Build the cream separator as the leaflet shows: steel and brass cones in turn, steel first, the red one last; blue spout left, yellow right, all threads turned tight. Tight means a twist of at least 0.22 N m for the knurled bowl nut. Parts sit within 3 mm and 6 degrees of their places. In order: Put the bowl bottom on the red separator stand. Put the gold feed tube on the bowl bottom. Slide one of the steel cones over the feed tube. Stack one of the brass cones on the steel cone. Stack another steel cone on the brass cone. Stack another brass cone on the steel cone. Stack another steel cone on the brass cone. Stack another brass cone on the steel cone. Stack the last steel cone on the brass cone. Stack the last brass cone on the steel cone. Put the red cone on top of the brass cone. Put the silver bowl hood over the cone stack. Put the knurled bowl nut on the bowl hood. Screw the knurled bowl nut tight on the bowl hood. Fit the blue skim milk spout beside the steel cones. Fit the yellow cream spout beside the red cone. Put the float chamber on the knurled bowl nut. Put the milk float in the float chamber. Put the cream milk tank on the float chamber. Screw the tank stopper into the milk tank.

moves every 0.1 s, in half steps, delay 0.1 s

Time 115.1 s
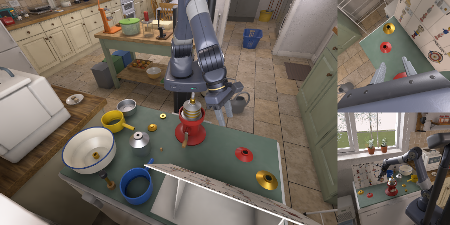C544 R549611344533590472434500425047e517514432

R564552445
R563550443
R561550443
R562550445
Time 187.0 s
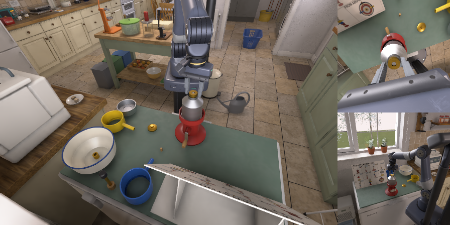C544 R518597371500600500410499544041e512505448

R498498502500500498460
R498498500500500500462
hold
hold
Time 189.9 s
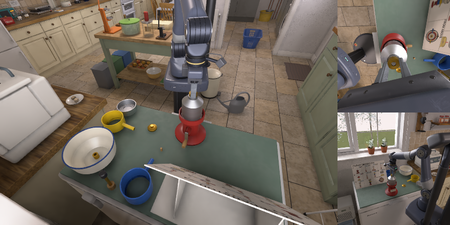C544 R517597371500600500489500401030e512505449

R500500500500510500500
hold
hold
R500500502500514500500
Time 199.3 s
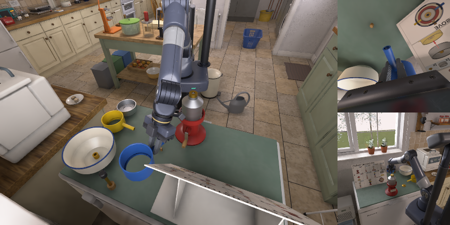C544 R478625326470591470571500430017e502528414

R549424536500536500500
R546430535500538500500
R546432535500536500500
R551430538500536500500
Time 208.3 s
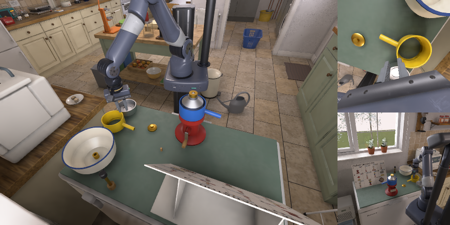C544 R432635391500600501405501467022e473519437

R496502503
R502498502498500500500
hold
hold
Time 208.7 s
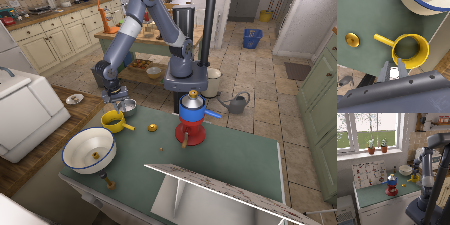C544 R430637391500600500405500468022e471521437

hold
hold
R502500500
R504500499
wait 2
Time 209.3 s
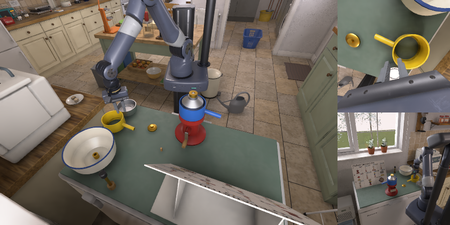C544 R430637391500600500405500469022e471520437

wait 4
R500516500
R500532500500502500494
R500540500
R500538500500500500496
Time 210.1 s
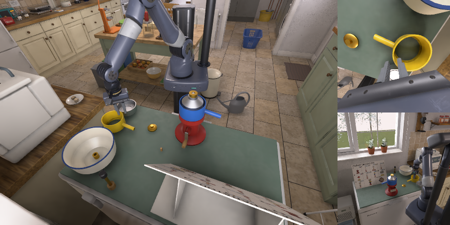C544 R430640391500600500405500469018e470522435

R500530500
R500522502
R500512502
hold
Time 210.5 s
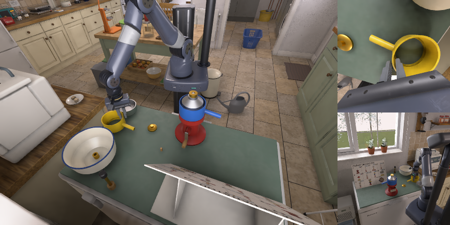C544 R430647391500600500405500469014e467526432

hold
R502498502500500500486
hold
hold
hold
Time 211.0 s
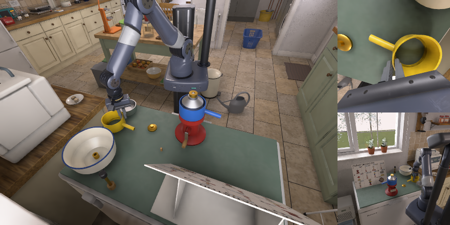C544 R430648391500600500405500469005e467526432

hold
hold
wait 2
R500486500500494500500
R500472500500488500500
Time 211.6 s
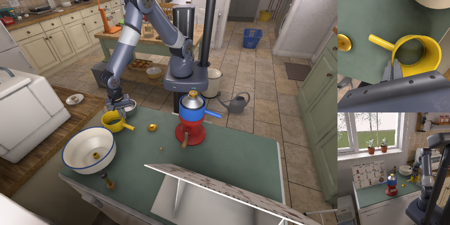C544 R430648391500600500405500469004e467526432

R504464499500480500500
R508462499500470500500
R510458498500464500500
R514456498500462500500
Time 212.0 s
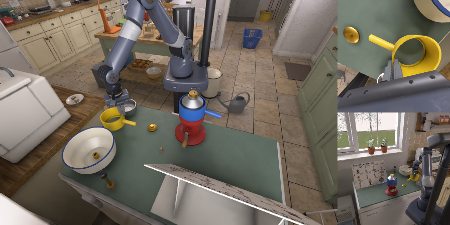C544 R431640390500600500412500452004e470523434

R517456495498462500500
R521456494500462500500
R523454492500462500500
R525454492500464500500
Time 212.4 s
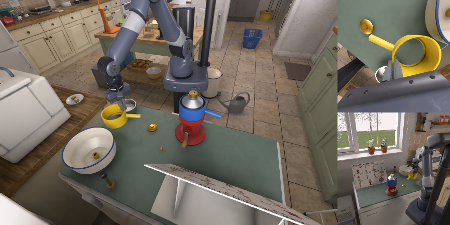C544 R435632389500600500428500431004e475518438

R529454491500464500500
R531454491498462500500
R533452490498462500500
R533452490500464500500
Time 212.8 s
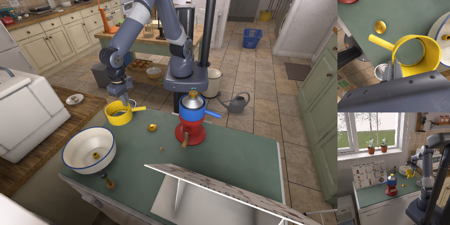C544 R442621387500600500454500411004e481513441

R533456490500464500500
R531460489500462500500
R531460491500462500500
R529464491500462500500
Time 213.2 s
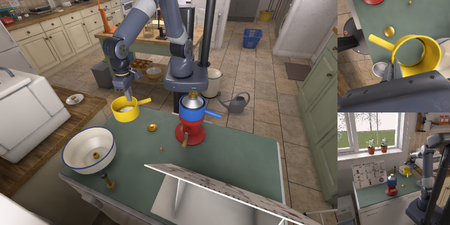C544 R449611385500600500481500402004e487510445

R527466491500462500500
R525466492500464498500
R525466494500464498500
R525466494498462500500
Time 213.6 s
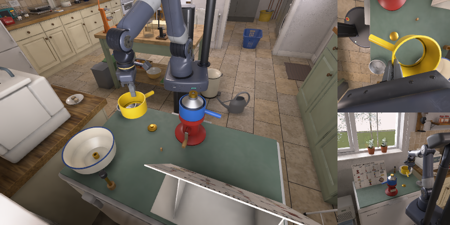C544 R455604383500600501510501400004e492508447

R529464491498462500500
R531460491500462500500
R533462488500464500500
R533464490500464498500
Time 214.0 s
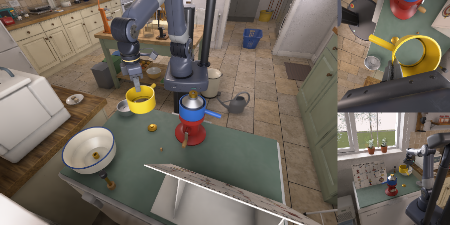C544 R461596381499600500538501408004e496506450

R531464491500462498500
R531468491500462500500
R533470490500464500500
R533470488498464498500
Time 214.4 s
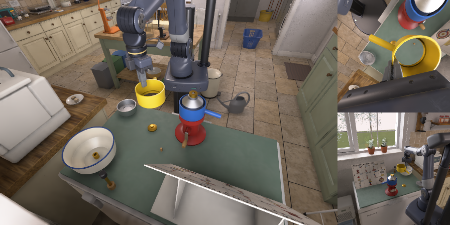C544 R469589379499600501563501423004e499505452

R531472489498462498500
R531476491500462500500
R533478490500464500500
R533480490500464500500
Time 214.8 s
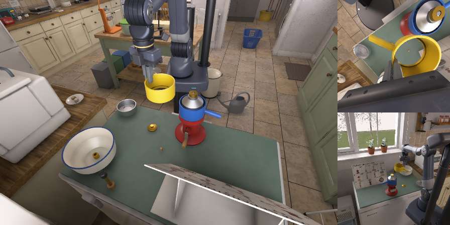C544 R476583376499600500583501444004e501504454

R533484490500462498500
R533486490500462498500
R533488490500464500500
R535488490500462500500
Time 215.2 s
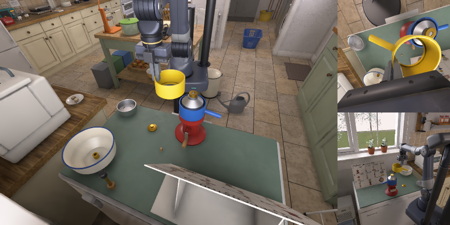C544 R483580374500600500595500470004e503504454

R535492490500462498500
R536496488500464498500
R544498486500464498500
R550498485500464498500
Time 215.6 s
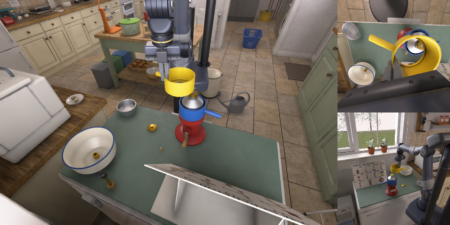C544 R492579371500600500600500498004e505504453

R554500483500464498500
R552502483500468500500
R539506489500474500500
R521506494500480498500
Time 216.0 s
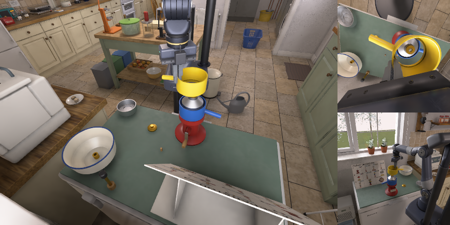C544 R503580368500600500597500524004e508505450

R508510499500488498500
R502512502500492498500
R500508502
R498502502500500500500
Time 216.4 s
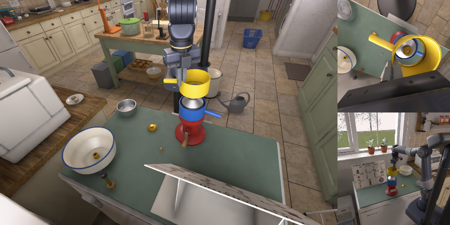C544 R505582367500600500594500533004e509505449

R498498502
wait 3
R498498502
R496498503
hold
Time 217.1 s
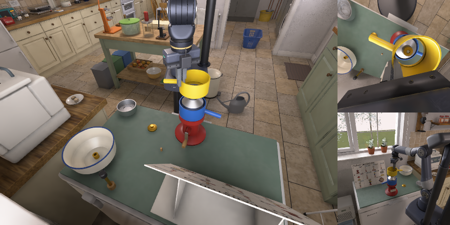C544 R505582367500600500595500533004e509505449

hold
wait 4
R500508502
R502520502
R500536502
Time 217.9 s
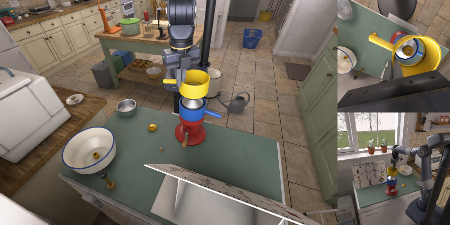C544 R505582367500600500595500533004e509505449

R498546502
R498544502
R500534502
R500522502
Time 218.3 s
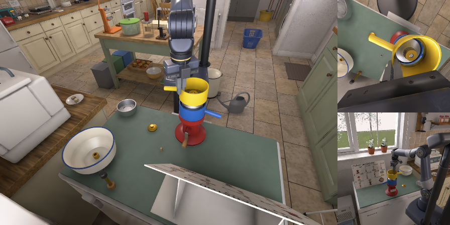C544 R505592367500600500595500532004e508506446

R500518502
R498514502
R498512502
R498506502
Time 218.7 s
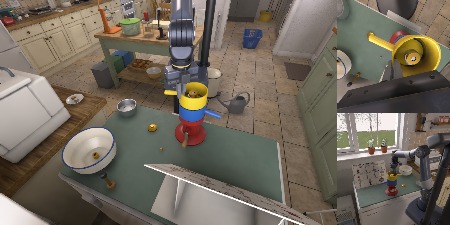C544 R505597367500600500595500533004e508507445

hold
R500500502
hold
R500502502500500500515
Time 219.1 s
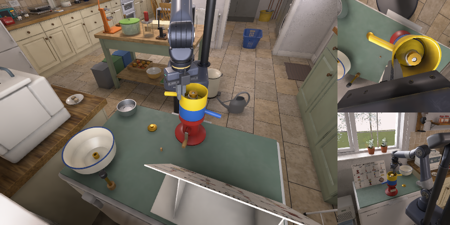C544 R505598367500600500595500532004e508507445

hold
hold
hold
hold
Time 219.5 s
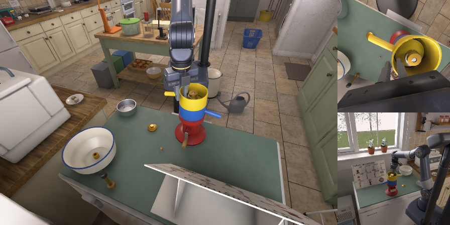C544 R505599367500600500595500532019e508507445

hold
R498480502
R496462503
R491460506
R482470511
R457482523500502500500
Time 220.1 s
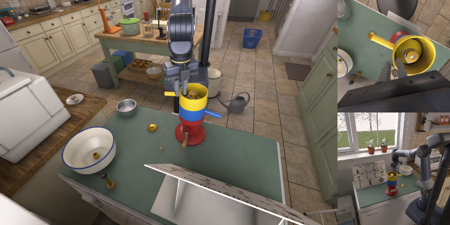C544 R504592368500600500595500532019e508506447

R435492535
R420496544500502500500
R411500550
R407508552500504502500
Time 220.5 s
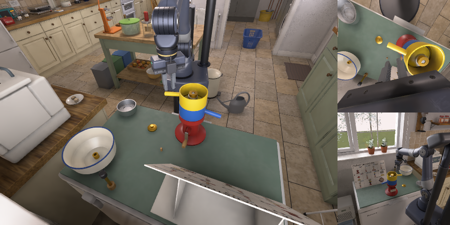C544 R492590374500600500595500531019e505504453

R409516552
R411526550502504500500
R415536547
R419546546500502502500
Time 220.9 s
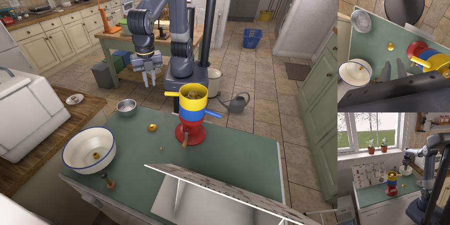C544 R472594385500600500596500529019e501503457

R423552546500504502503
R426558543
R428564541500502500500
R431564538500504500500
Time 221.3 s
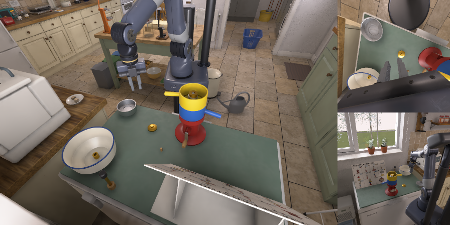C544 R454605394500600500596500527022e494505455

R432566540
R432566540500502502500
R431566538500504502500
R431566538
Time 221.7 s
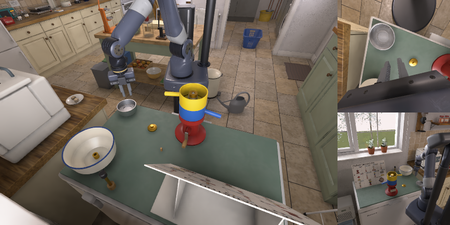C544 R438620402501600500597499525022e483509450

R433564538
R435564537500502502500
R443556534
R456542526498502500500
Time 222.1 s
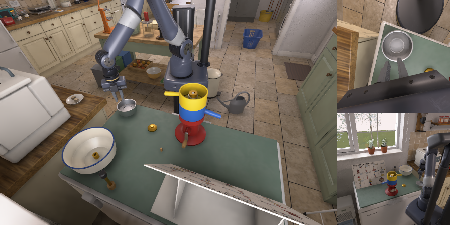C544 R423635410500600500597500523022e469516447

R468530518
R485514509
hold
hold
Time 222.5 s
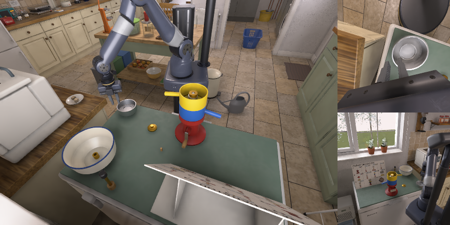C544 R415642414501600499598500522022e462521446

hold
hold
hold
R504498499
hold
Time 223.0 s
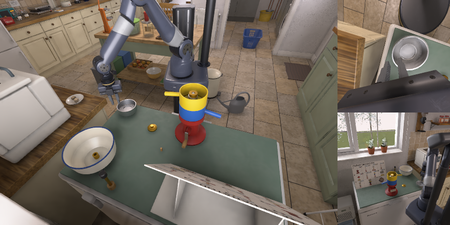C544 R415642414500600500598500522022e462521446

hold
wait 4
R498516500
R498534498500500500495
R498542498
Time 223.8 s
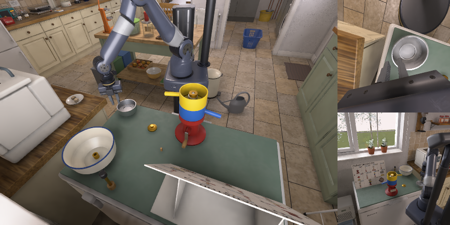C544 R416643413500600499598500522022e461522446

R500538498500500500495
R500530500
R500522500
R502512502
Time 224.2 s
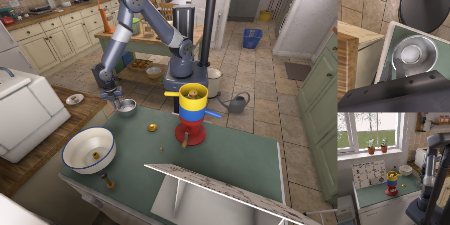C544 R415651413501600500598500522013e457526443

hold
hold
R500498500500500502486
hold
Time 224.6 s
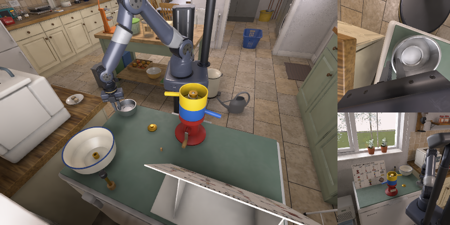C544 R415653413500600500598500522013e456527442

hold
hold
hold
hold
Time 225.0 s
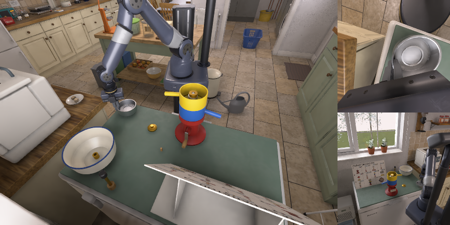C544 R415653413500600500598500522004e457527442

R502478500500502500500
R506456499
R519432493500504500500
R532418486500506498500
R545410478500506498500
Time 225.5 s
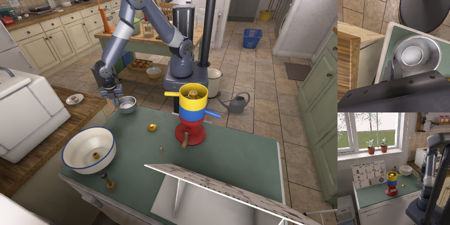C544 R417645412499600500598501520004e462522445

R555412475500506500500
R560418472
R564422469500504498500
R566426469502506498500
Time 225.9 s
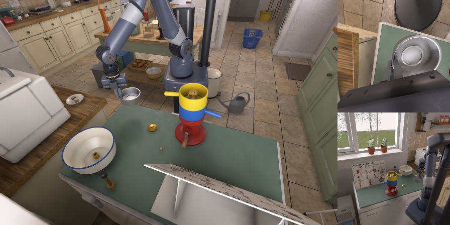C544 R428626407499600500599501516004e476512449

R568426468500506498500
R567424466500506500500
R565426467500506500500
R567426466500506498500
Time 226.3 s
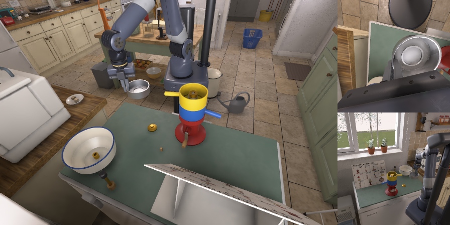C544 R443609400499600500599501512004e489506455

R569428466500506498500
R571432466500508498500
R573438463500508498500
R578444460500506500500
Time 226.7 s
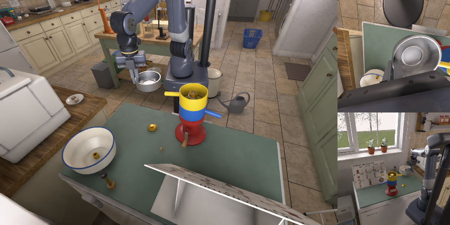C544 R459594393500600500600500506004e499503460

R584454457500506500500
R586466457500506498500
R590476456500506498500
R592488456500506498500
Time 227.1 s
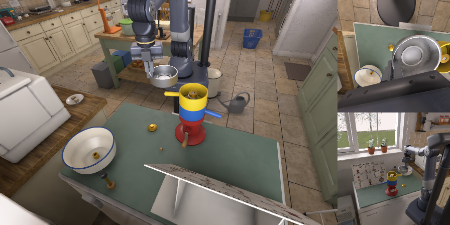C544 R478583384499600500600501501004e504502461

R592496454500506498500
R582500460500504498500
R569504466500504498500
R543514479
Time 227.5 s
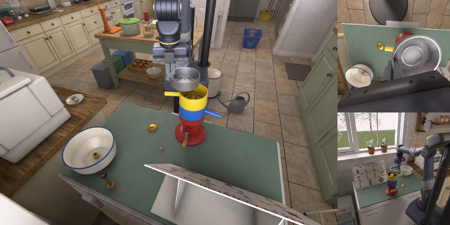C544 R498582375499600500600501497004e507503456

R521520490
hold
R500502500
hold
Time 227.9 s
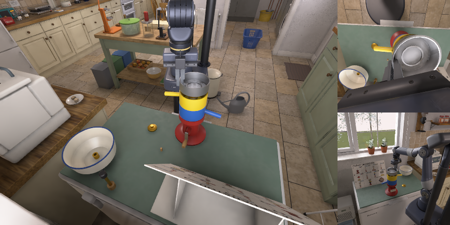C544 R504585371500600500600500496004e509504452

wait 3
R499498504
R497498505
hold
hold
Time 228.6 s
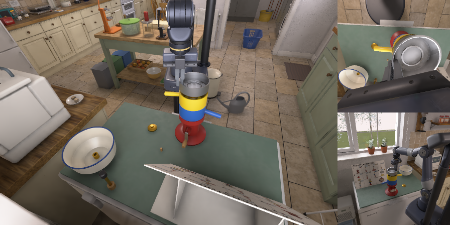C544 R504585372500600500600500496004e509504452

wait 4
R500504502
R502508500
R502512500
R500512502
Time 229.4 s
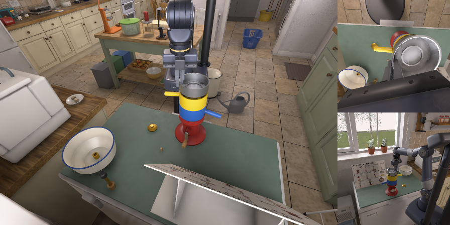C544 R504586372500600500600500496004e509504452

R498512502
R498510502
hold
hold
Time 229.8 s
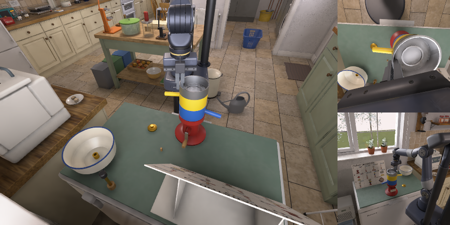C544 R504589371500600500600500496004e509504451

R500502502500500500515
hold
hold
hold
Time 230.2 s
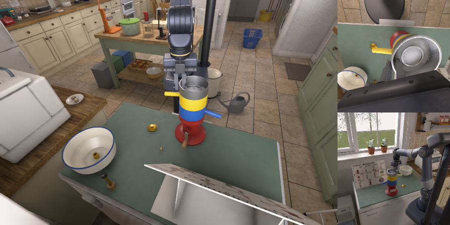C544 R504590372500600500600500496018e509504451

hold
hold
R498480500
R498462500
R492460503502500500500
